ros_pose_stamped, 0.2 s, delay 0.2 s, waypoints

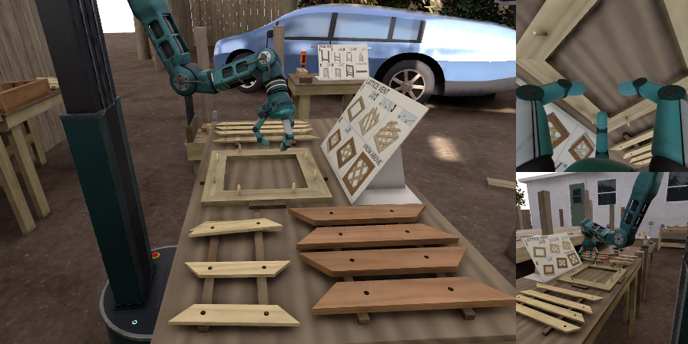R 472 -186 959, 0 0 -100, -32 95 0, 56, tips 0 -36 142, 31 18 142, -31 18 142. Base. Camera 340 -1089 1321, 7 89 -45, 100 -8 -1
pose: {position: {x: 0.4717, y: -0.1857, z: 0.9587}, orientation: {x: 0.160, y: -0.987, z: 0.002, w: 0.001}}
gripper: {position: 0.0555}
thumb: {thumb_x: 0.0000, thumb_y: -0.0358, thumb_z: 0.1417}
index: {index_x: 0.0313, index_y: 0.0181, index_z: 0.1419}
middle: {middle_x: -0.0314, middle_y: 0.0181, middle_z: 0.1421}
base: {forward: 0.0000, left: 0.0000, turn_left: 0.000}

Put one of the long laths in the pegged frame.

pose: {position: {x: 0.4875, y: -0.0659, z: 0.9509}, orientation: {x: 0.135, y: -0.991, z: 0.000, w: 0.004}}
gripper: {position: 0.0560}
thumb: {thumb_x: 0.0000, thumb_y: -0.0360, thumb_z: 0.1417}
index: {index_x: 0.0318, index_y: 0.0178, index_z: 0.1424}
middle: {middle_x: -0.0319, middle_y: 0.0179, middle_z: 0.1422}
